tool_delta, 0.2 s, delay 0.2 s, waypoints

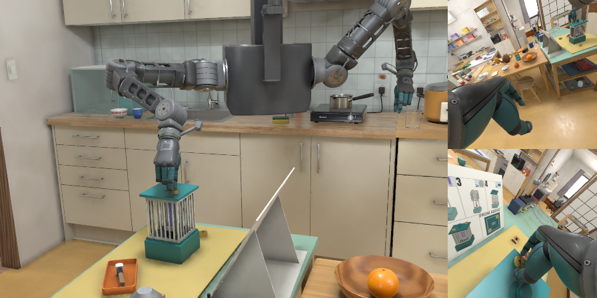R -158 411 1263, 0 100 0, -11 0 -99, 18, tips 15 24 124, 15 70 125, 6 43 74, -10 40 66. L 707 313 1916, -17 98 1, 9 0 100, 23, tips 15 -20 124, 15 -73 125, 7 -43 74, -10 -40 66. Base. Camera 644, -1 23 97, 100 3 0

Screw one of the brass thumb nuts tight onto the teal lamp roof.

R502498502500500500496t501504500i500497500m500500499r500500499 L500499501500502501501t500500500i500500499m500500500r499500500 B500500500
